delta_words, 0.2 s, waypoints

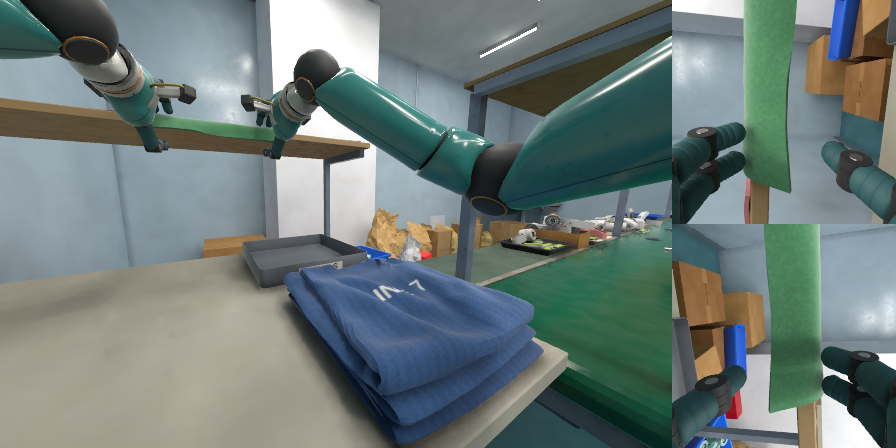R -164 -125 552, -58 17 79, -8 -98 16, 54, tips 0 -36 145, 12 34 147, -12 35 147. L -336 -123 454, -35 17 92, 7 99 -15, 54, tips 0 36 145, 12 -35 147, -12 -36 147. Base. Head -28 9. Camera 235, 0 15 99, 100 0 0

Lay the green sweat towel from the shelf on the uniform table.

R up 4 near 1 tipnear 1 tipright 1 close 14t500510499i500492499m500491499 L up 5 tipaway 0 close 16t500492500i500509500m500509500 B500500500 E502501
